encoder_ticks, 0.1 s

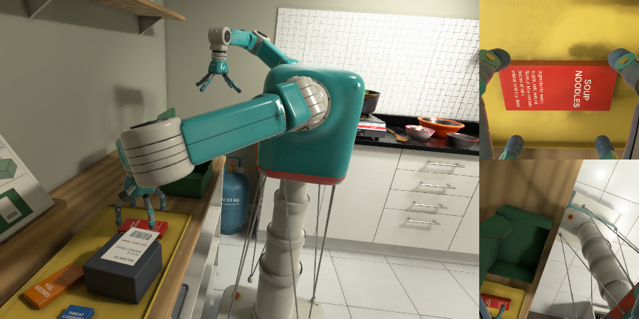R joints 105 72 -78 123 -64 89 92, 351 -221 1141, 0 0 -100, -94 35 0, 126, tips 0 -105 99, 104 0 100, 0 104 100, -104 0 100. L joints 58 63 -72 108 -104 76 110, 419 290 861, 0 0 -100, 61 79 0, 108, tips 0 61 123, 61 0 123, 0 -61 123, -61 0 123. Torso joints 481. Base. Camera 61 871 1303, 15 -92 -37, -98 -19 7
3244,2871,1166,3443,1322,3063,3099,126,0,-105,99,104,0,100,0,104,100,-104,0,100,2709,2762,1227,3275,862,2915,3299,108,0,61,123,61,0,123,0,-61,123,-61,0,123,481,0,0,2048

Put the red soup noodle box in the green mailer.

3244,2871,1166,3443,1322,3064,3099,126,0,-105,99,105,0,99,0,106,99,-105,0,99,2688,2741,1215,3251,836,2893,3289,108,0,61,123,61,0,123,0,-61,123,-61,0,123,481,0,0,2048
